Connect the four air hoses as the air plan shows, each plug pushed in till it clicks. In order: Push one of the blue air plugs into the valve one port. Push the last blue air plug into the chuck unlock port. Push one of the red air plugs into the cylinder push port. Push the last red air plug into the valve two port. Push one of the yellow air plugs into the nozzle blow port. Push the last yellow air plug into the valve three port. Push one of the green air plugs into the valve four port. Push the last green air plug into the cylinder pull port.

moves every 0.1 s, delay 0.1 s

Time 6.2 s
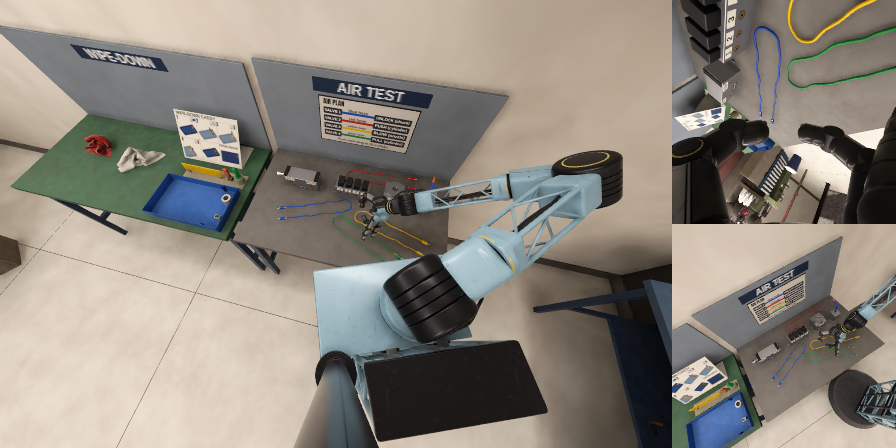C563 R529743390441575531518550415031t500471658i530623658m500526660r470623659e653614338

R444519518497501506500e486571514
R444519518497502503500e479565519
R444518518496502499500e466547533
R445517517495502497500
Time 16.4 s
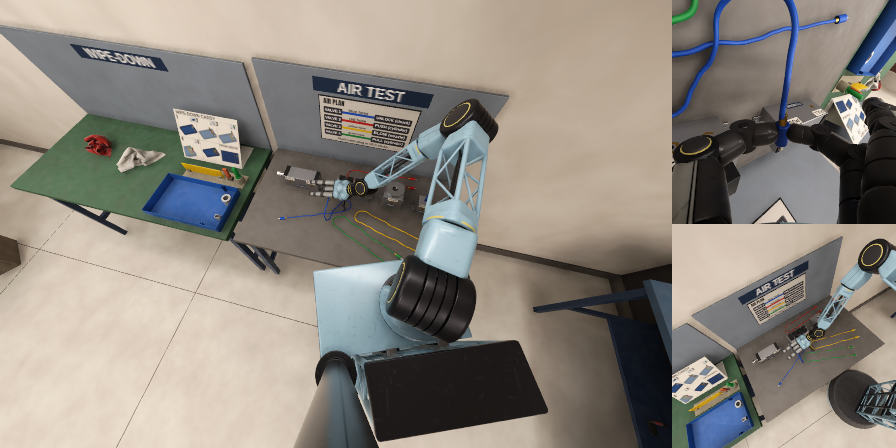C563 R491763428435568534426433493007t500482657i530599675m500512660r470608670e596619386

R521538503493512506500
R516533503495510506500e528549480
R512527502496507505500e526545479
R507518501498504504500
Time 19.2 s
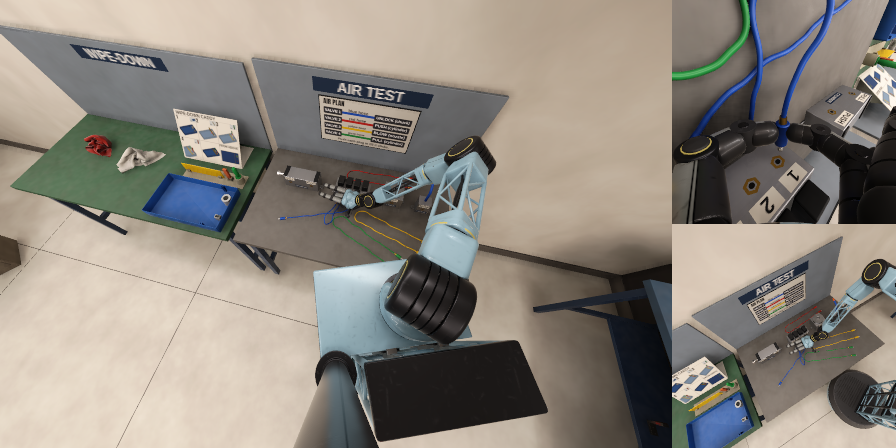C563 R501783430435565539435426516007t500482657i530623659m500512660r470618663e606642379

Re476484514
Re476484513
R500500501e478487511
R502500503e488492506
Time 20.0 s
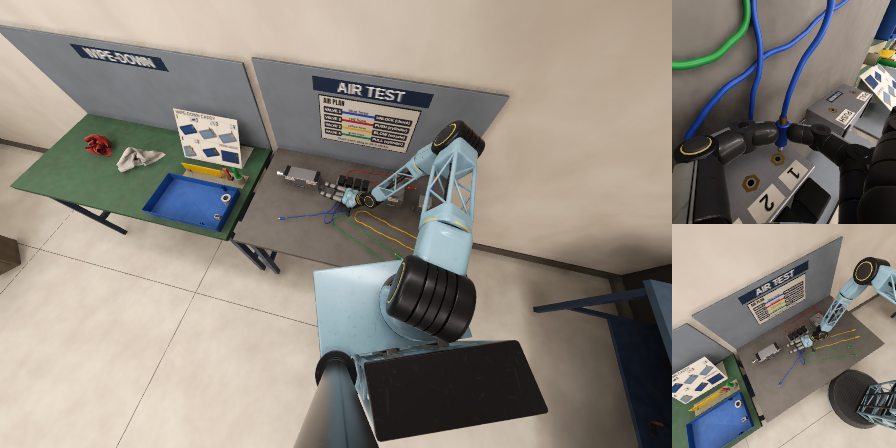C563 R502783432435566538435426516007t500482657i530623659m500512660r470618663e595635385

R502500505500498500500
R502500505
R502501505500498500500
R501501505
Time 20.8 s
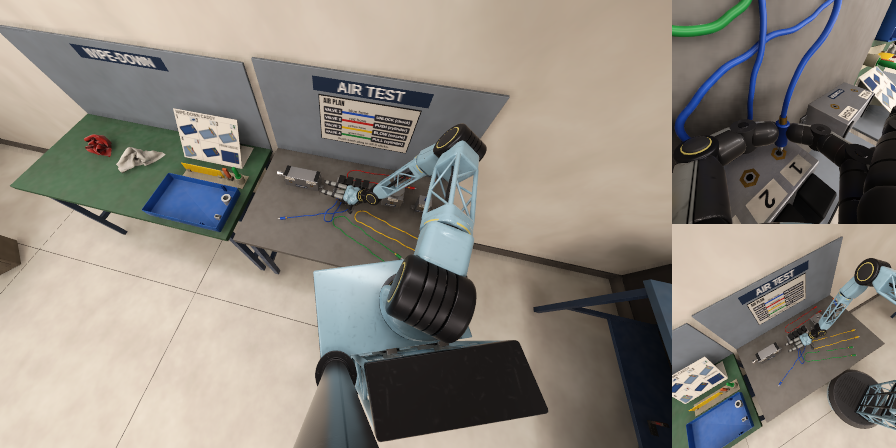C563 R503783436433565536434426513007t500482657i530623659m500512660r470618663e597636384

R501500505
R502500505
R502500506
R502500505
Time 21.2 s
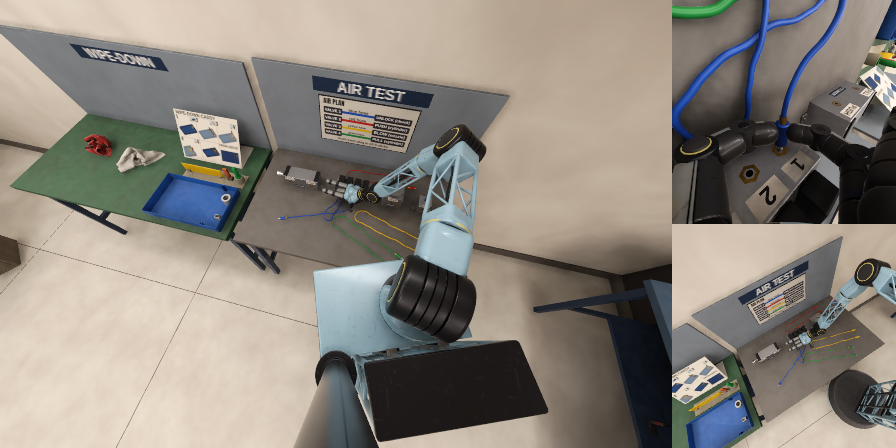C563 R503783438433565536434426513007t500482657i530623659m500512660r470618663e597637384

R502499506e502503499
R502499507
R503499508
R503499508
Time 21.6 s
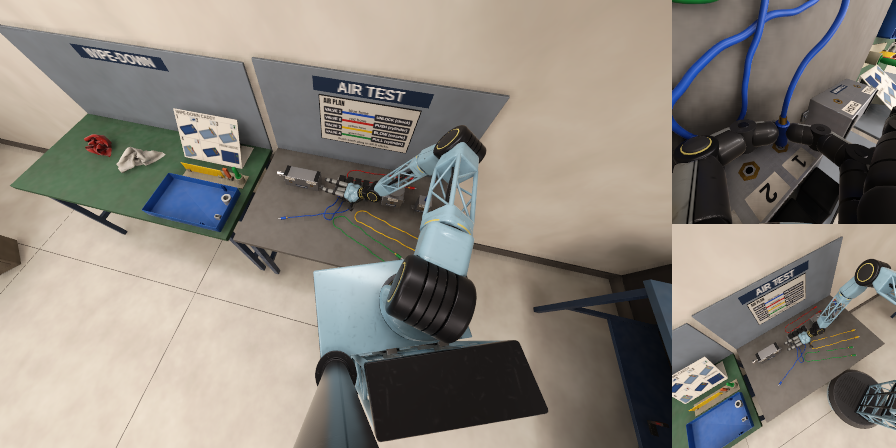C563 R504783440433566535434426513007t500482658i530623659m500512660r470618663e598637384

R503499510
R503499511
R503499511
R502499508
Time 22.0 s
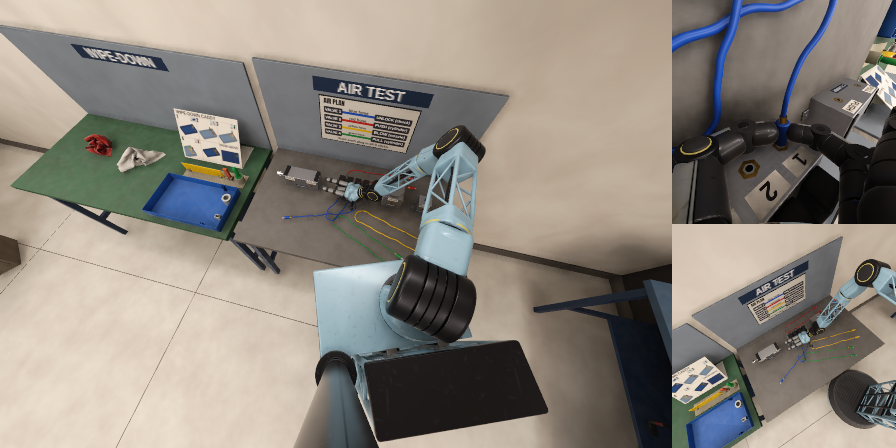C563 R504783441433566535434426513007t500482657i530623659m500512660r470618663e597637385

R502499506
hold
hold
hold
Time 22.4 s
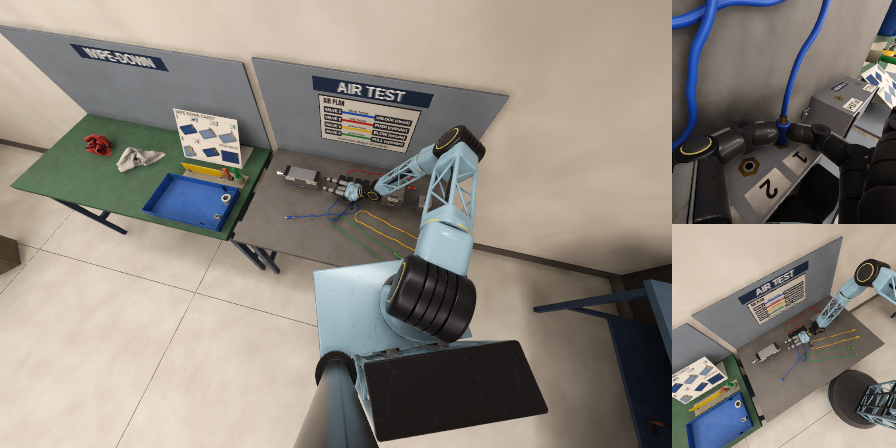C563 R504783441433566535434426513007t500482657i530623659m500512660r470618663e597637385

R502500505501501500500
R502500506502502500500
R502500506503502499500
R501500507503502499500
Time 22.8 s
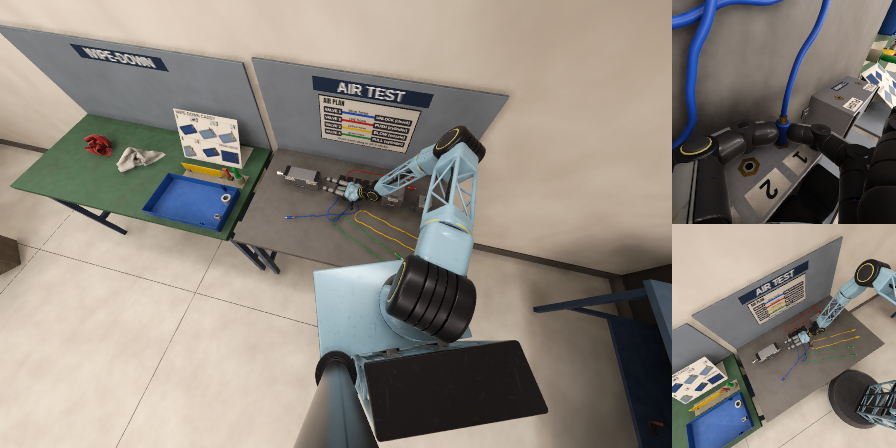C563 R504783442434565537434426513007t500482657i530623659m500512660r470618663e598638384

R502500507501502500500
R502499507498500501500
R503498508496497502500
R504498508495495501500
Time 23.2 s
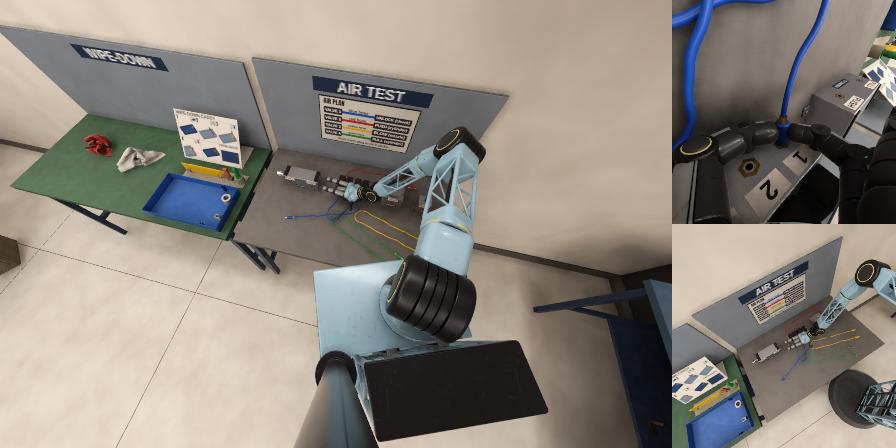C563 R504783442434565538434426513007t500482657i530623659m500512660r470618663e598638384

R503498506496495501500
R503499506498495500500
R503499506500497500500
R502500506502498499500
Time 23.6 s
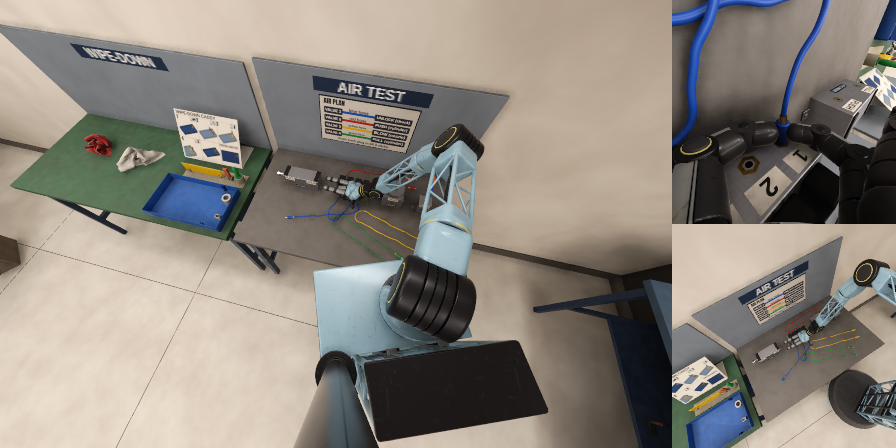C563 R505783442432566532434426513007t500482658i530623659m500512660r470618663e596636386

R502500505502500499500
R502500505501502500500
hold
hold
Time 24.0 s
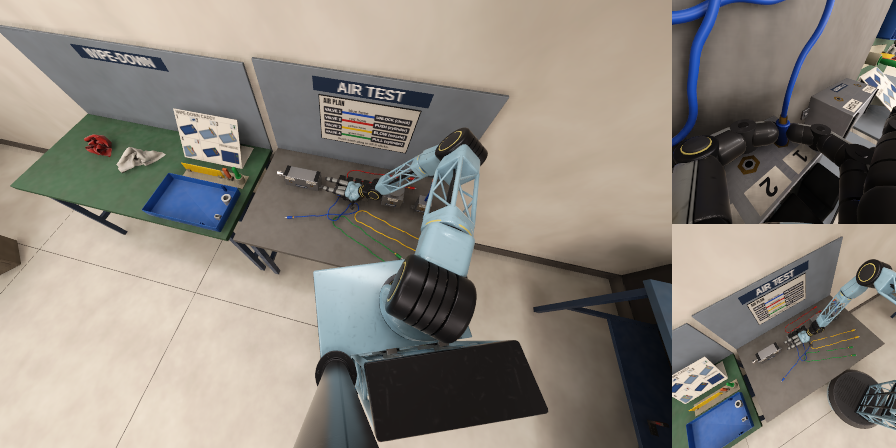C563 R505783442433566535434426512007t500482658i530623659m500512660r470618663e600639383

hold
R500500501
hold
R500500500
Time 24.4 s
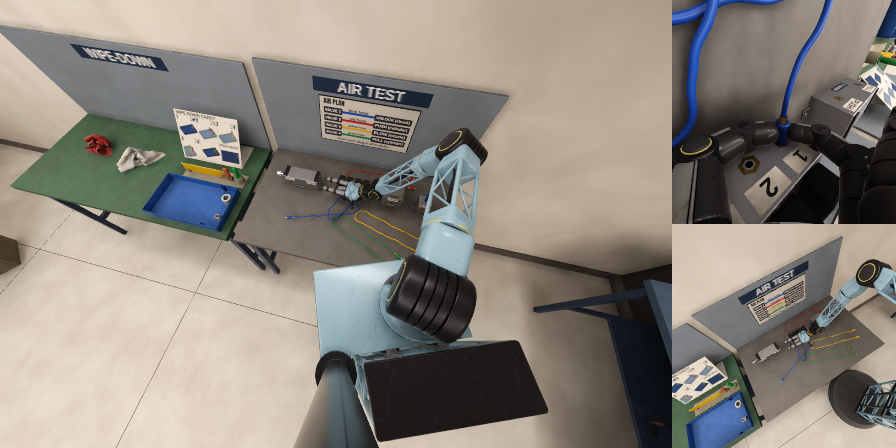C563 R505783442433566535434426512007t500482658i530623659m500512660r470618663e600639383

R500500499
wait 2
Rt500511494m500481489r500506495
Rt500504498i500501499m500493497r500502498
Rt500499500i500501500m500499500r500499501
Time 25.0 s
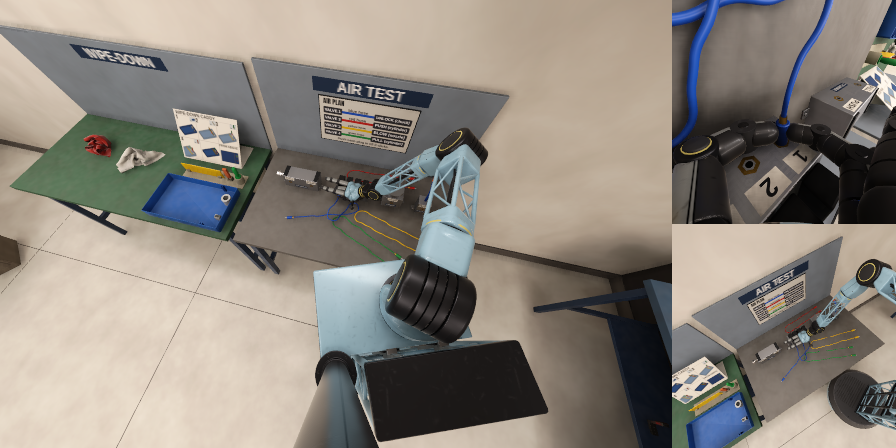C563 R504783441433566534434426512007t500482658i530623659m500512660r470619662e600639383

R500500499501500500500m500501500
Rt500499500i500501499
R500500499t500499500i500500501m500501500
R504494494t500496500i500501500m500502500
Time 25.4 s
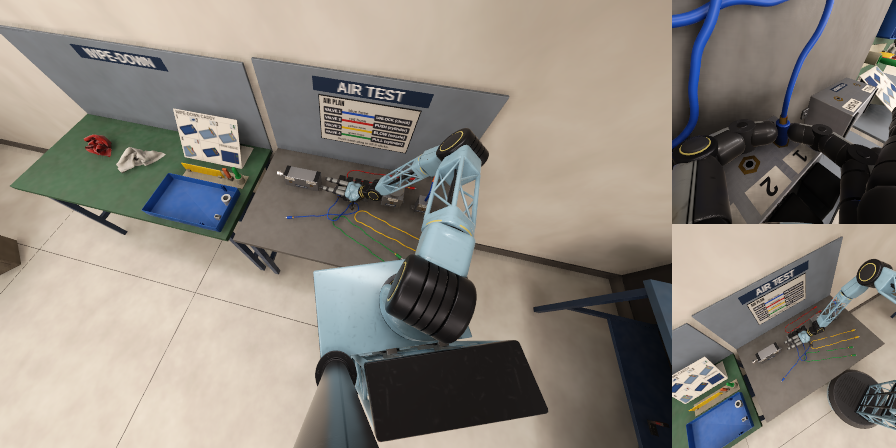C563 R505783441433565535434426512010t500481658i530623659m500514661r470618663e600639383

R506486488501499499500t500492500m500508499r500502498
R505479481504496498500t500491500i500501499m500512499r500504496
R498477477506493496500i500502498r500505496
R489481479510490494500t500497500m500506500r500508493
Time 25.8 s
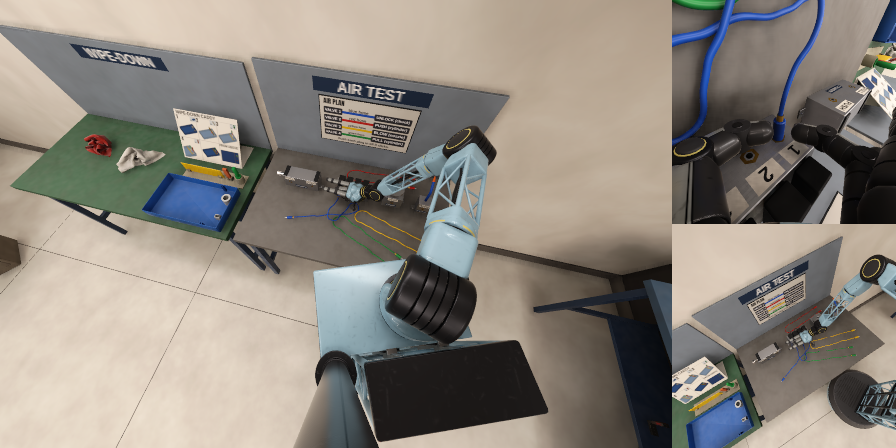C563 R506778437433566535433427509022t500475658i530623659m500520660r470617663e604634382

R479487484512487493500m500502500r500507494
R474493487513486493500
R473495490513486493500r500503497
R473496490513486493500
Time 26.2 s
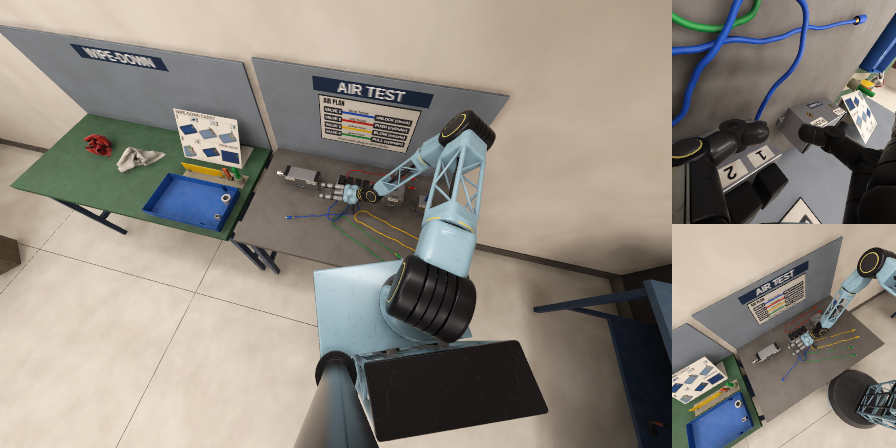C563 R500772430433566534427433486031t500472658i530624657m500526660r470623658e595624386

R472497492513486493500
R472498491513486493500r500503497
R472498491513486493500
R473499491513486493500
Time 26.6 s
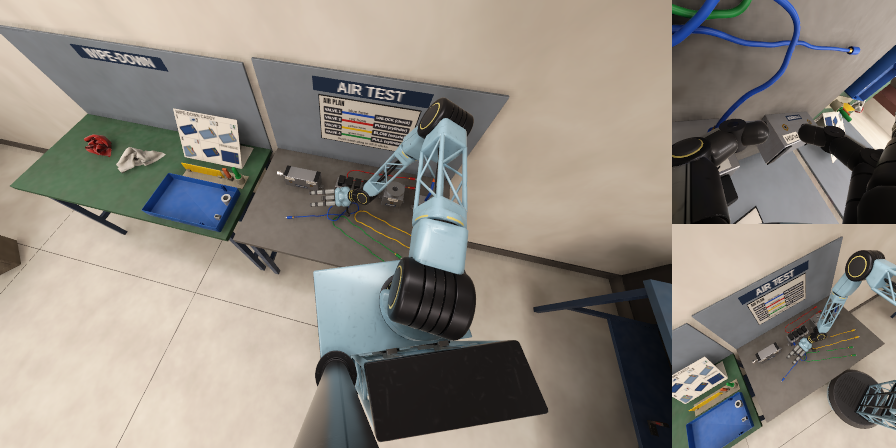C563 R489771426433566533426445460031t500472658i530624657m500526660r470622659e578619392

R472500491513486493500
R472499492512486493500
R472499491512486493500e460493503
R472499491511485492500e458492502
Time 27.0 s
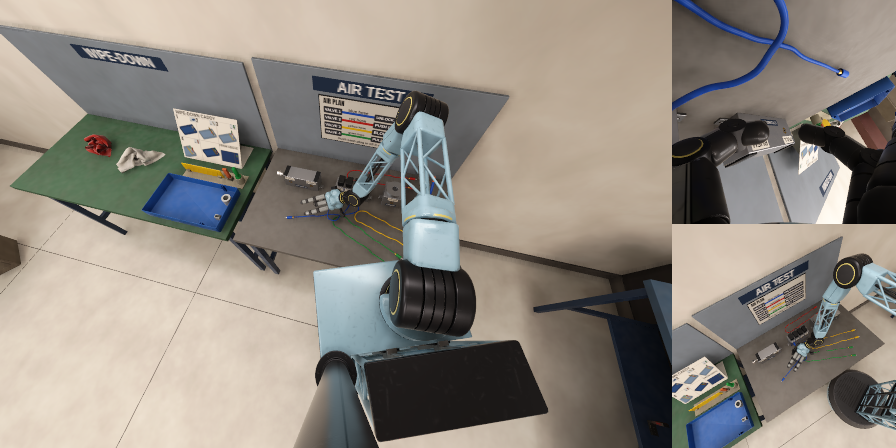C563 R478771422433567532432461437031t500472658i530624657m500526660r470622659e560615395

R473501491509485490500
R473498493508485489500
R475502492506486487500
R476499493504486486500
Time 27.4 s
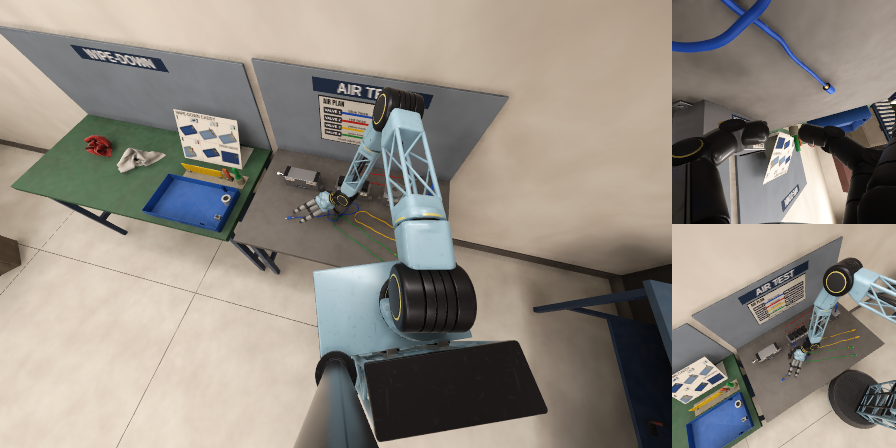C563 R467772418435571527444479420031t500472658i530624657m500526660r470622659e542611395

R478499494502486485500
R478499494500486485500
R480500494499487484500
R480500494498487484500
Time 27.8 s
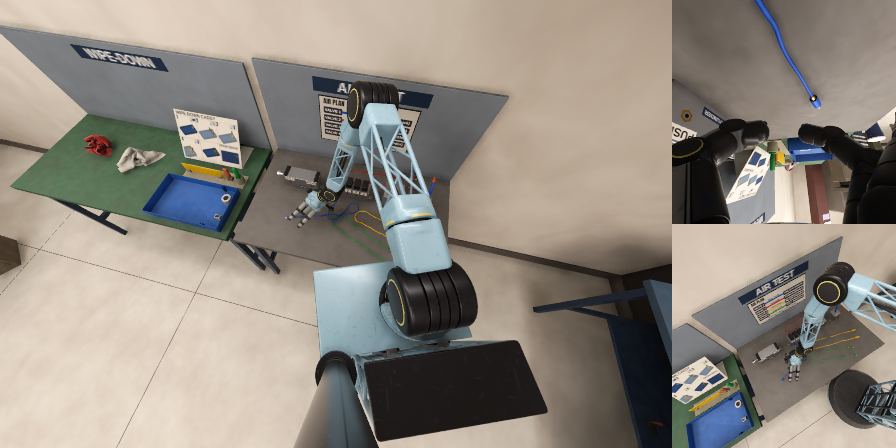C563 R458772415445582518459492409031t500472658i530624657m500526660r470622659e523604392

R480501493498486485500
R479502494497486486500
R480504494497485486500e530526510
R479506495497485487500e526533509
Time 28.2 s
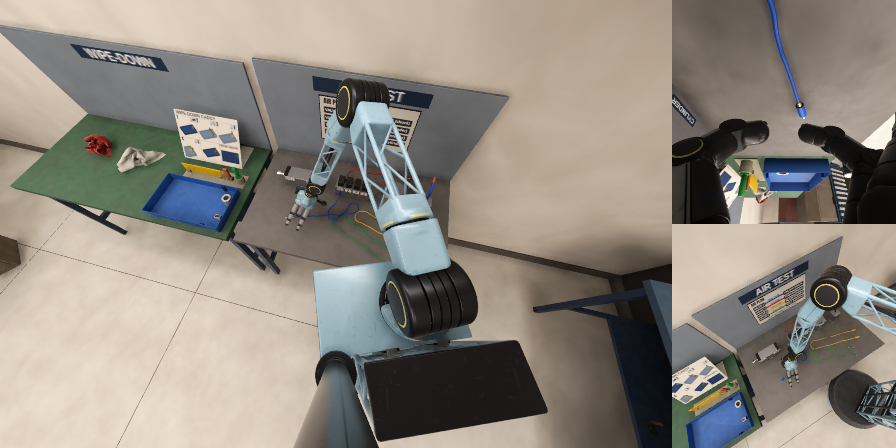C563 R450773412460592507476497403031t500472658i530624657m500526660r470622659e520603391

R478507494497485489500
R478510493497486492500
R480512493497487494500
R484512494498489496500
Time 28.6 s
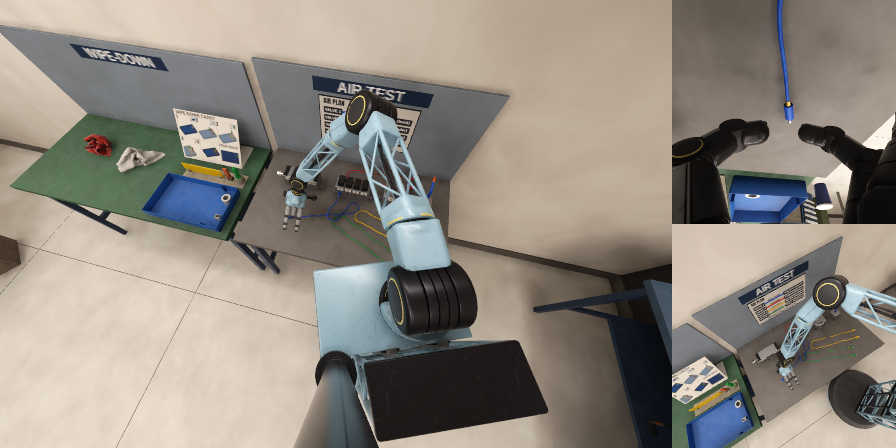C563 R442775410475597496497495400031t500472658i530624657m500526660r470622659e526616394

R487510496499492497500
R492507497500496499500
hold
hold
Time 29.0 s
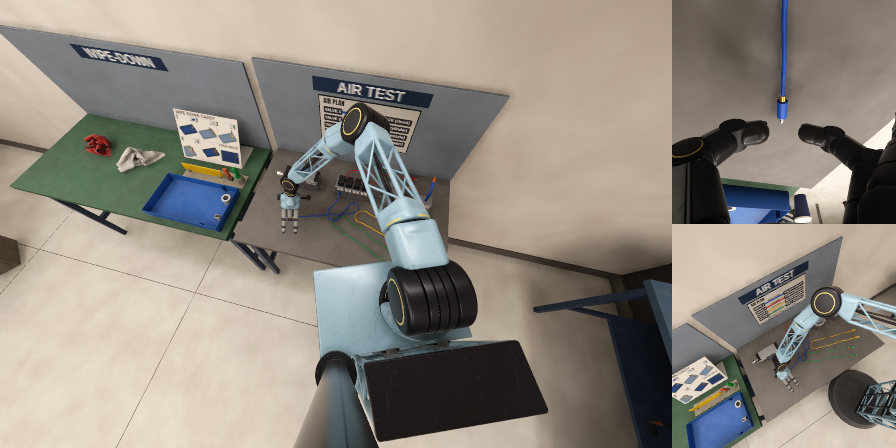C563 R436780408480598491509493401031t500472658i530624657m500526660r470622659e523624393

hold
hold
R499507500
R498515500
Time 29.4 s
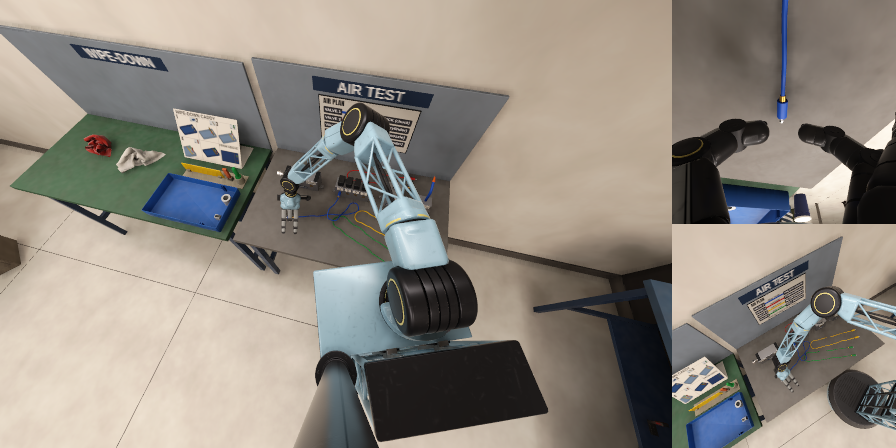C563 R436780408480598492509493401031t500472658i530624657m500526660r470622659e523624393

R498520500
R498519500501499500500
R500517500
R500515499
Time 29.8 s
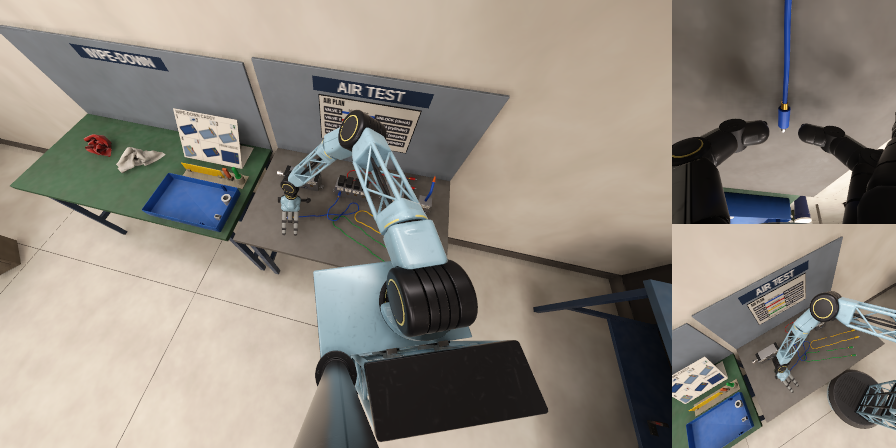C563 R436786408480598492509493401031t500472658i530624657m500526660r470622659e521630392

R500512500
R500511500
R500508500
R500506500
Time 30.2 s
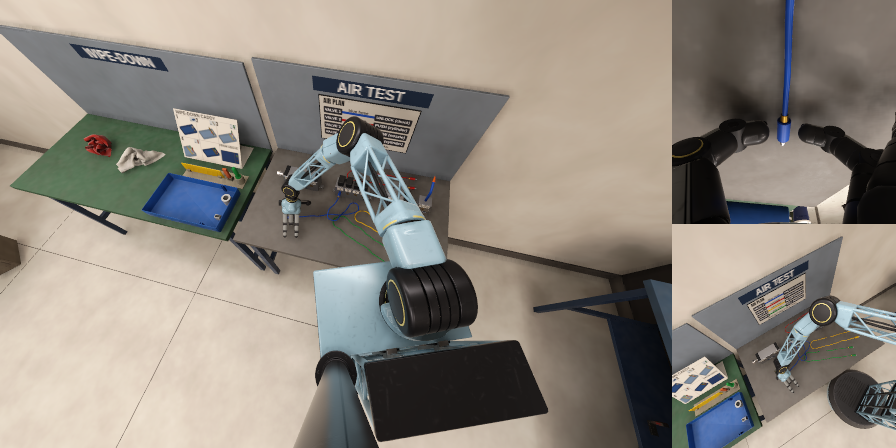C563 R436792408480598492510494401031t500472658i530624657m500526660r470622659e520635392

hold
hold
Rt500500501
hold
hold
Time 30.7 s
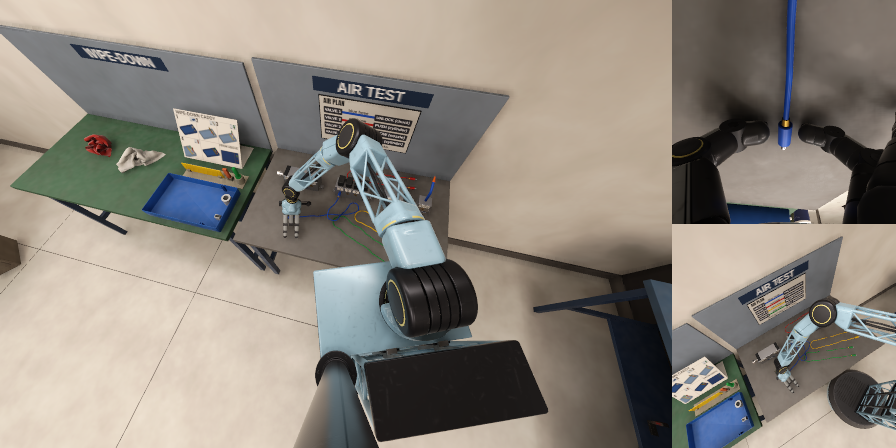C563 R435793408480598493509494401031t500472657i530624657m500526660r470622659e519636391

Rt500503500m500497500r500502498
R500500499499501499500t500504500m500495500
hold
R500500500t500503500m500495500r500503497
Rt500503500m500495500
Rm500495500
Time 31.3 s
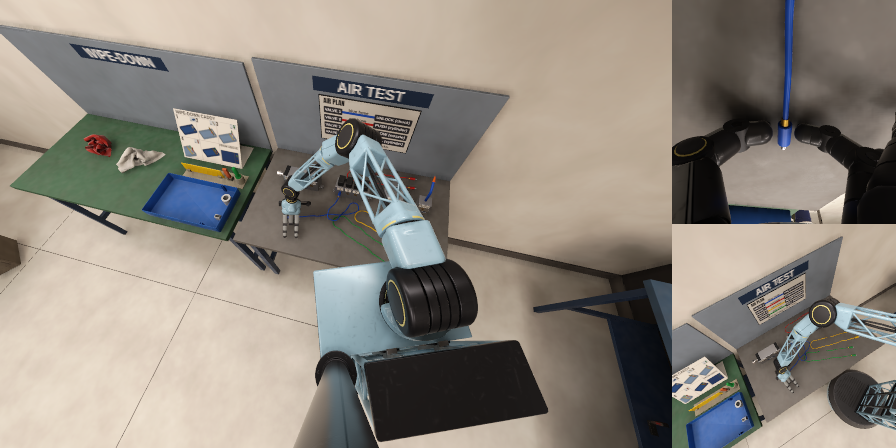C563 R435793408480598492508494401022t500476657i530624657m500521660r470621660e519636391

Rt500503500m500495500
R500500499500501500500t500503500m500495500
Rt500504500m500495500
R500499500t500504500m500495500
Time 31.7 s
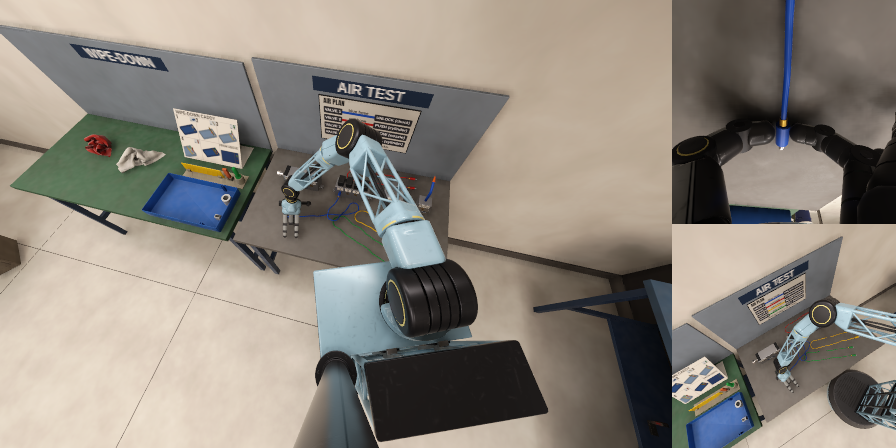C563 R435793408480598492508494401013t500479658i530624657m500515660r470621660e518636391

R500494500t500502499m500496498
R500488500500499501500t500507496i500494505m500487492r500500499
R500477500t500512492i500493506m500479485r500497503
R501471501500499500500t500514491i500492506m500477484r500494505
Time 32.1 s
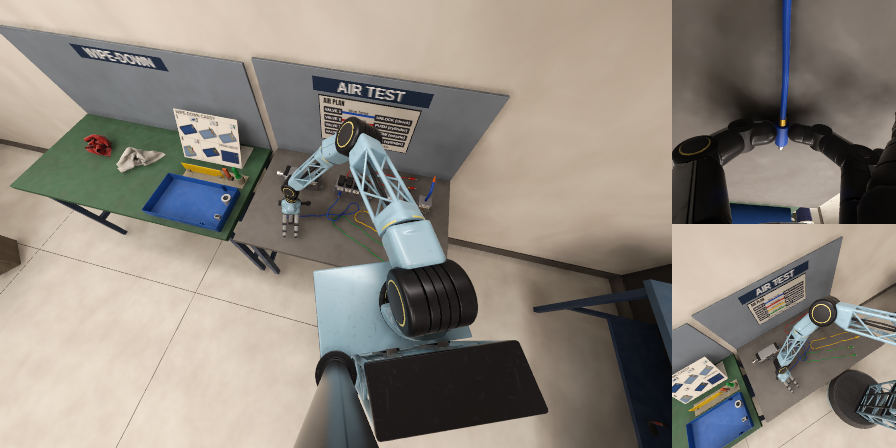C563 R436790408480598492508494401009t500480657i530622659m500513659r470619662e520632392

R500478500t500515492i500492506m500477486r500493505
Ri500492506r500493505
R500500500i500492505r500494504
Ri500492505r500494504
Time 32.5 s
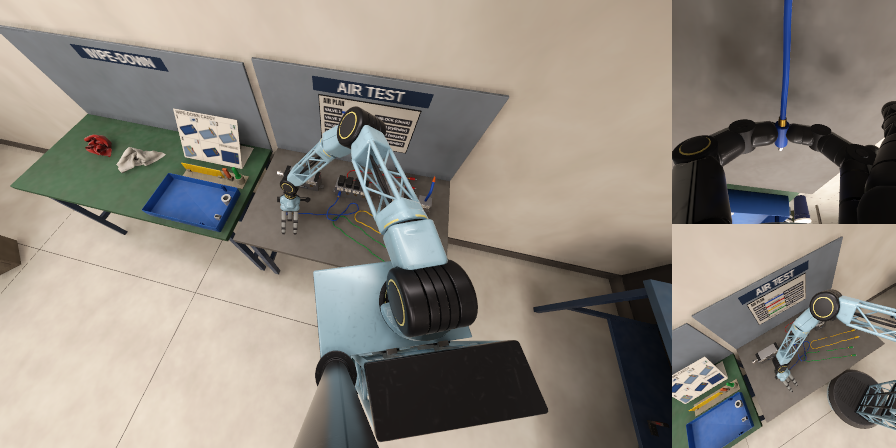C563 R435783407480598492509494401007t500481657i530614666m500512659r470612668e520627393

Ri500492505m500477485r500494504
R501488500i500492505r500494503
R504468500500501502500i500492505
R510451501501504504500i500492504r500497501e520452503
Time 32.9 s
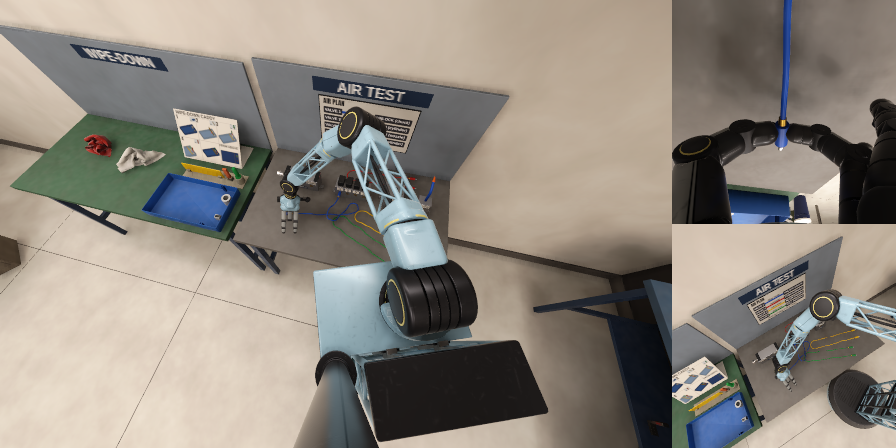C563 R436782407480598492509494401007t500481657i530604672m500512659r470605672e521626392

R519447500502508506500r500495502e526442501
R527452500503511509500i500496502r500494503e526441498
R531461500503512511500i500497501r500494503e520442494
R533470500502513512500e504445489
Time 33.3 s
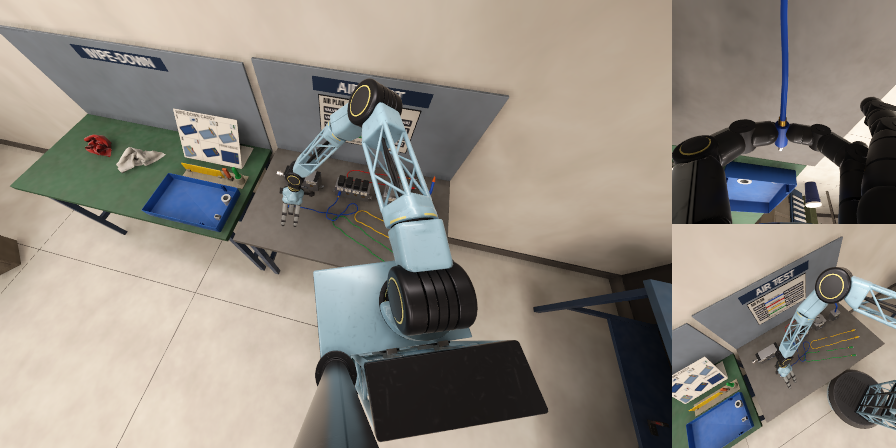C563 R442763408472596498499498400007t500481657i530597676m500512659r470599674e528604393

R533477499501513513500e487450485
R533481499501513513500e485461486
R534483499501512514500e499473491
R537483502501513514500e520485498
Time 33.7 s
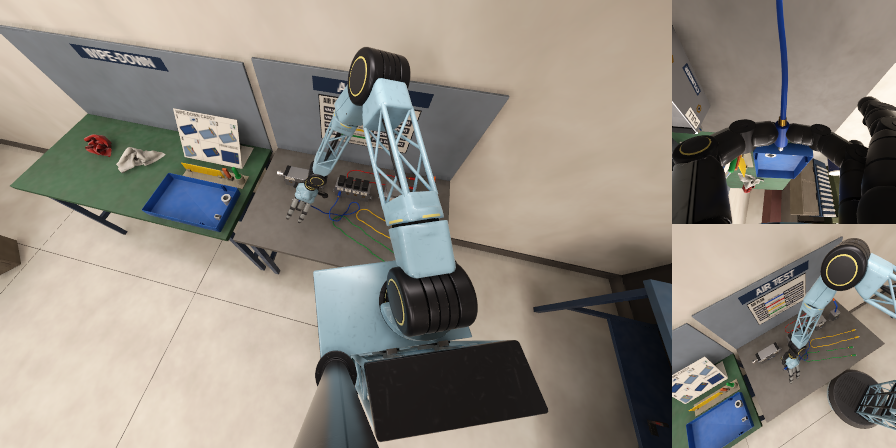C563 R455752408456589507481498402007t500481657i530594676m500512659r470596676e525583387

R540484502500514515500e539493503
R541485501498514515500e553500506
R543487500496514514500e561503505
R545489500495514513500e567505503
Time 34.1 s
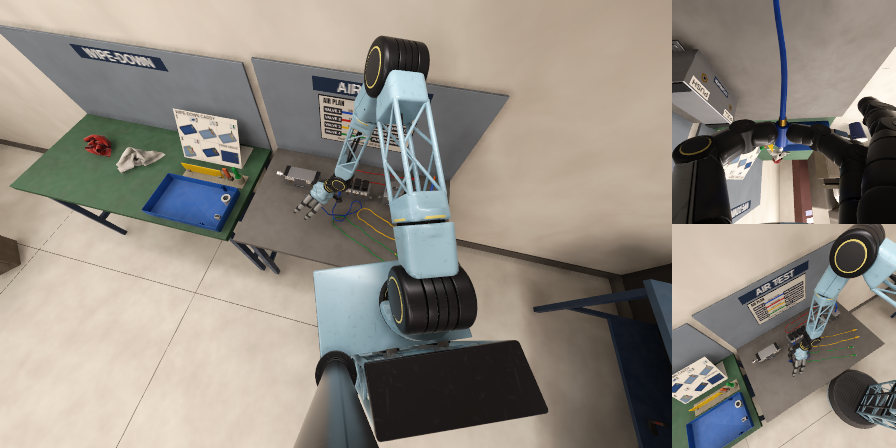C563 R470745409441579517463493407007t500481657i530594676m500512659r470596676e537578387

R548491500493514512500e570507500
R549493501491514511500e572506496
R550495501489514509500
R551498501488514507500
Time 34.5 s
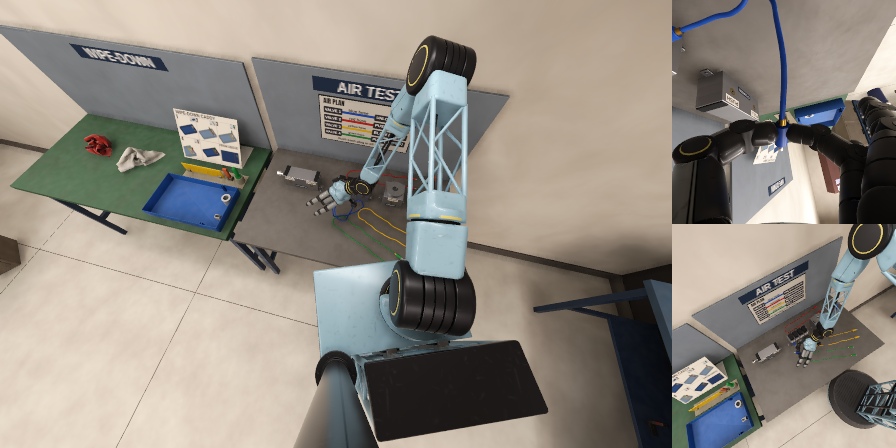C563 R488741410433571523447478418007t500481657i530594676m500512659r470596676e563580387

R551500501487514506500
R551503501487514505500
R552506502487514504500
R552510502487515504500e542508487
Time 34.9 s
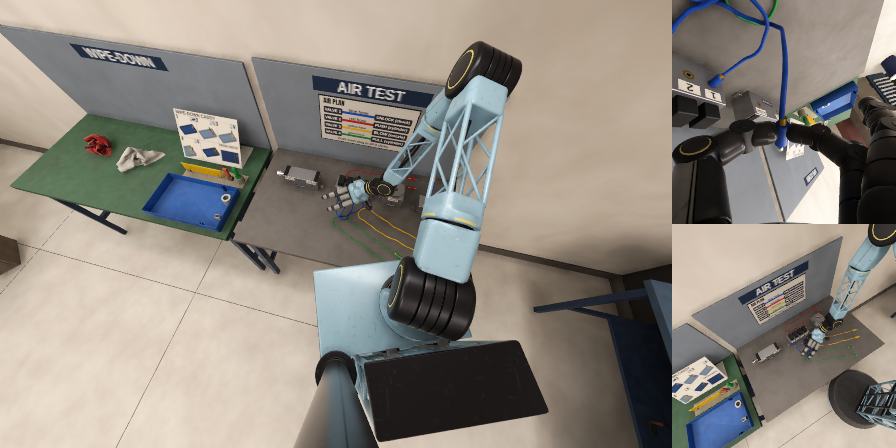C563 R509740410432569525435460436007t500481657i530594676m500512659r470596676e585581382

R552514502487515504500
R552518501488515504500
R552523501489515504500
R551526501489516504500
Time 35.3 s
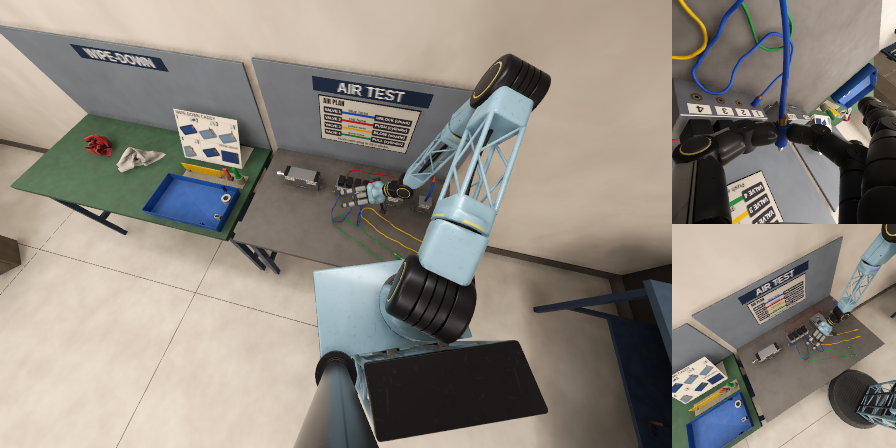C563 R529746411434570527427446459007t500481657i530594676m500512659r470596676e600585378

R550528502490516504500e527525492
R549531502491515504500e528528491
R548533501492515505500e524532493
R546534501492515505500e522533493
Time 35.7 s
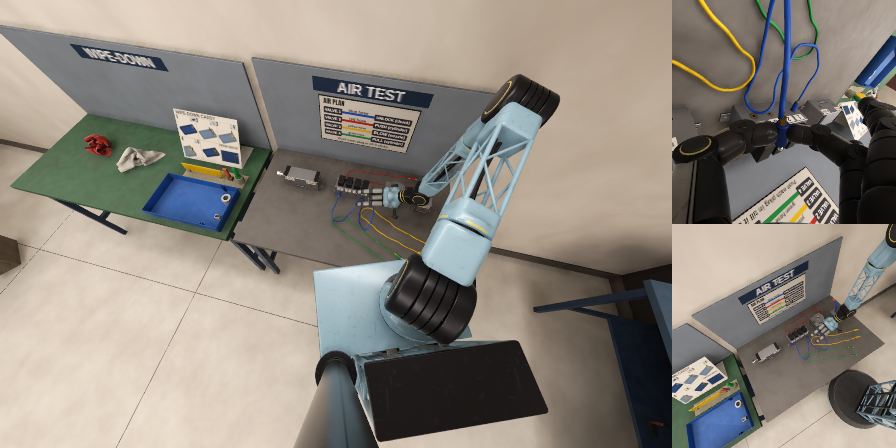C563 R550757412436570531424437484007t500481657i530594676m500512659r470596676e612595375

R543535501492514505500
R538536502493513506500
R532534502494511506500
R524531501495509505500
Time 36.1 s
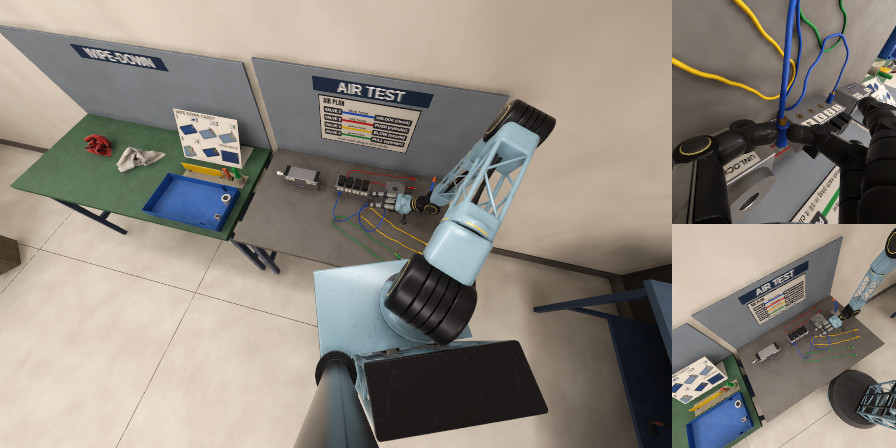C563 R567771413436568535428430505007t500481657i530594676m500512659r470596676e619609372

R517526501497506504500
R511519501498505503500
R506510501
R503503500500501500500
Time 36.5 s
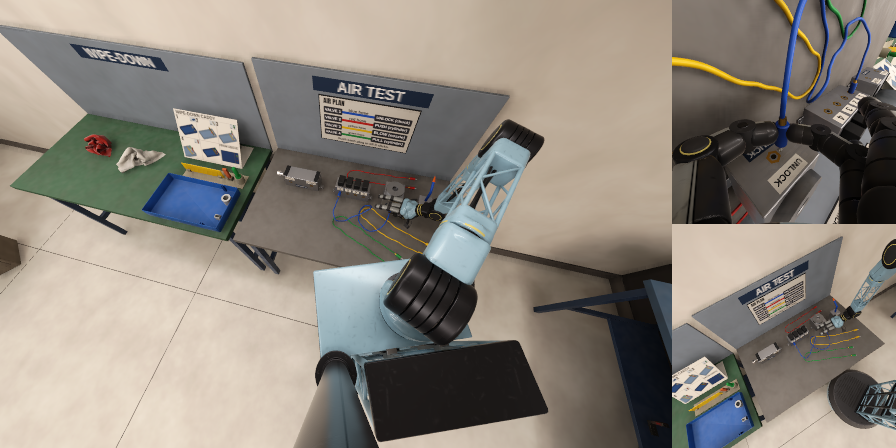C563 R575782413435566538435426516007t500481657i530594676m500512659r470596676e622622371

hold
hold
Ri500504498r500504498
Ri500515492r500515492
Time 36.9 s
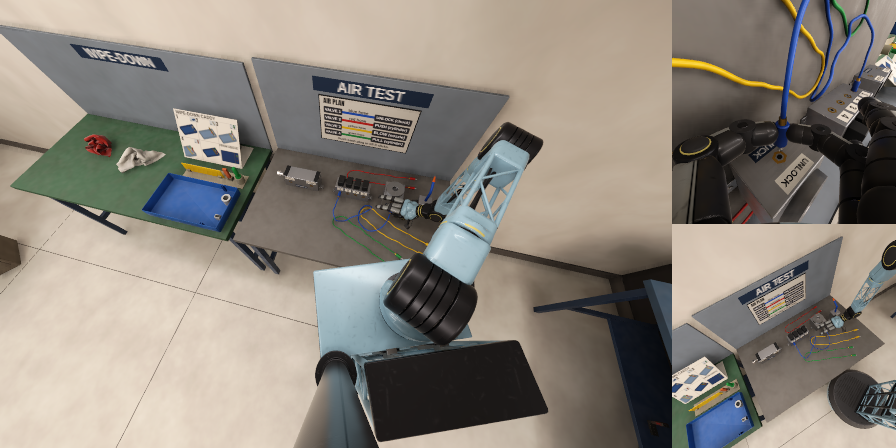C563 R576783414435566538435426517007t500481657i530594676m500512659r470596676e622623371

hold
Ri500515491r500514491
Ri500514490r500514490
Ri500514490r500513490
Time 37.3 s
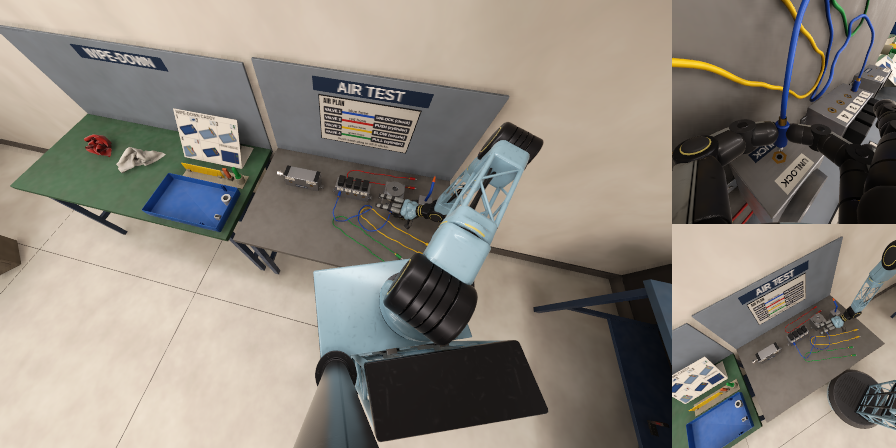C563 R576783414435566538435426517007t500481657i530610668m500512659r470612667e622623371

Rr500512490
Ri500507495
Ri500505495r500505495
hold
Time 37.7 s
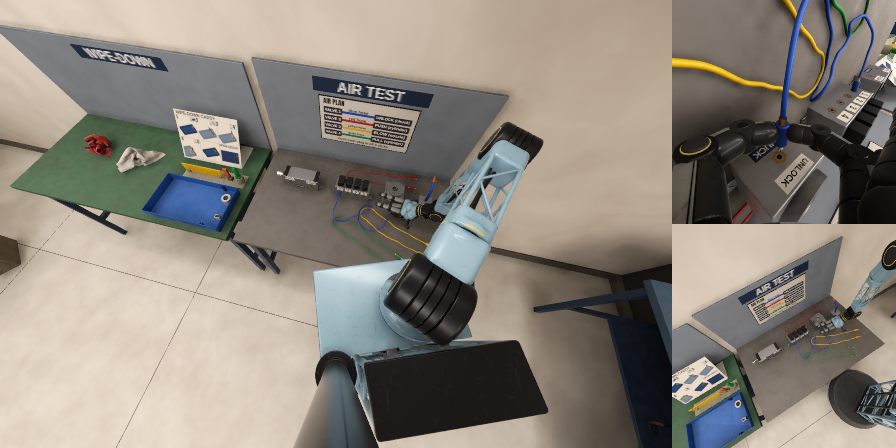C563 R576783414435566538435426517007t500481657i530624658m500512659r470623659e622622371

hold
R500500501
R500501504500499500500
R500501505
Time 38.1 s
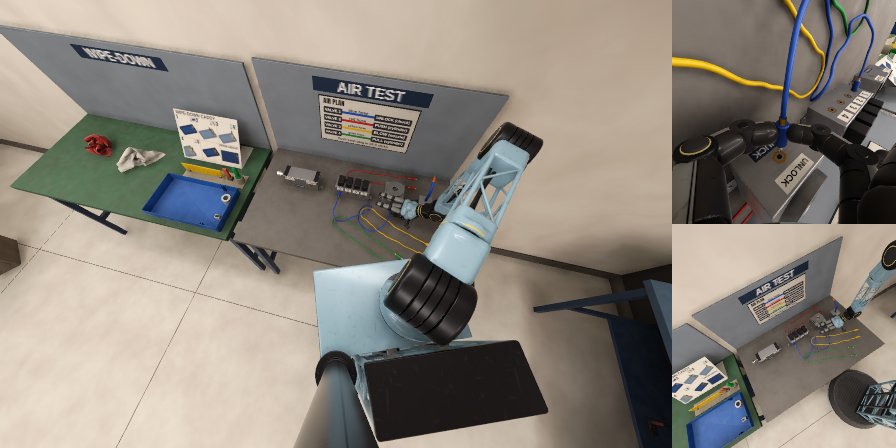C563 R576783414435566538435426517007t500481657i530626655m500512659r470623659e622623371

R500501506500498500500
R501501506
R501501506500498500500
R500501506
